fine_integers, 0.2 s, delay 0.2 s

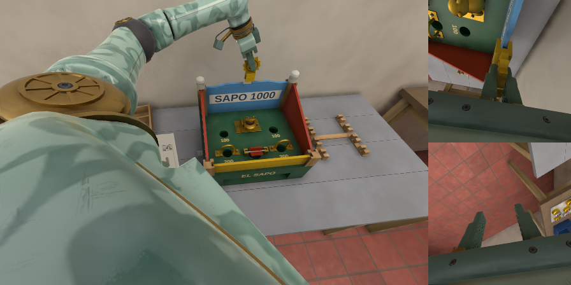R 516 -423 363, 41 -15 -90, 72 66 22, 48. L 550 429 331, 34 -23 -91, 55 84 -1, 8. Base. Head 51 54. Camera 68 57 681, 37 45 -81, 77 -63 0
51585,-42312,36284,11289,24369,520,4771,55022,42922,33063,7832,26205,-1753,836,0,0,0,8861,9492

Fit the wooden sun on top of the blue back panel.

51577,-42348,36273,11291,24370,518,4771,55127,43577,32570,7728,26236,-1708,0,0,-1,0,8856,9492
